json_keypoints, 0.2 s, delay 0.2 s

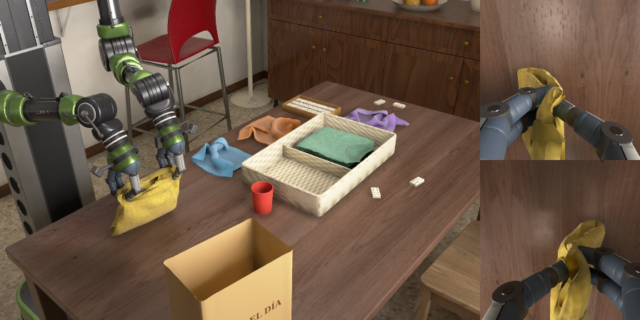R 482 -72 149, -2 -1 -100, -100 -8 2, 2, tips 0 5 140, 12 23 145, -12 26 145. L 495 70 150, -2 1 -100, 99 -17 -2, 0, tips 0 0 142, 12 -14 147, -12 -20 144. Base. Camera 1406 -639 864, -59 63 -51, 74 67 -4
{"right": {"points": [484.0, -70.6, 268.9, 492.6, -70.6, 148.8, 470.9, -72.4, 149.2], "thumb": [0.0, 5.4, 140.5], "index": [11.5, 22.9, 145.3], "middle": [-11.5, 25.6, 144.8]}, "left": {"points": [496.6, 68.8, 270.1, 504.4, 68.3, 150.0, 484.7, 71.7, 150.4], "thumb": [0.0, -0.5, 142.2], "index": [11.5, -14.0, 147.2], "middle": [-11.5, -19.9, 143.9]}, "base": [0.0, 0.0, 0.000]}

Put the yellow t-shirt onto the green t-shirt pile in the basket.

{"right": {"points": [490.9, -67.9, 335.3, 500.9, -68.0, 215.3, 481.0, -70.5, 215.3], "thumb": [0.0, 24.4, 126.5], "index": [11.5, 1.9, 138.1], "middle": [-11.5, 6.3, 139.0]}, "left": {"points": [494.1, 71.1, 336.4, 505.2, 71.0, 216.5, 485.3, 73.5, 216.4], "thumb": [0.0, -23.2, 126.3], "index": [11.5, 14.4, 133.6], "middle": [-11.5, -7.1, 139.5]}, "base": [-0.1, -0.1, 0.000]}
